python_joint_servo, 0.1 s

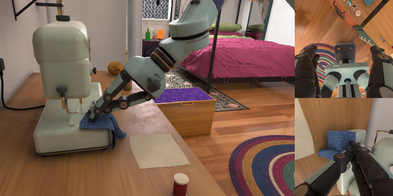R joints -40 -28 -93 134 -146 33 95, 309 -744 80, 44 -53 -73, 46 -56 69, 0, tips 0 24 175, 15 24 191, -15 29 192. L joints -37 26 -4 76 -48 107 91, 528 -5 372, 0 0 -100, 0 -100 0, 152, tips 0 92 177, 15 -91 178, -15 -91 178. Torso joints 423. Camera 690 -418 320, -81 -46 -36, -50 86 4
right.servo_j([-0.693, -0.489, -1.616, 2.332, -2.546, 0.573, 1.660])
right.gripper.move(0.000)
right.move_thumb(0.000, 0.024, 0.175)
right.move_index(0.015, 0.024, 0.191)
right.move_middle(-0.015, 0.029, 0.192)
left.servo_j([-0.653, 0.461, -0.078, 1.328, -0.832, 1.863, 1.592])
left.gripper.move(0.152)
left.move_thumb(0.000, 0.092, 0.177)
left.move_index(0.015, -0.091, 0.178)
left.move_middle(-0.015, -0.091, 0.178)
torso.move(0.423)

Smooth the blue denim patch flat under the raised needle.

right.servo_j([-0.713, -0.482, -1.636, 2.324, -2.530, 0.568, 1.655])
right.move_thumb(0.000, 0.045, 0.160)
right.move_index(0.015, -0.008, 0.183)
right.move_middle(-0.015, 0.011, 0.189)
left.servo_j([-0.654, 0.464, -0.078, 1.323, -0.833, 1.866, 1.590])
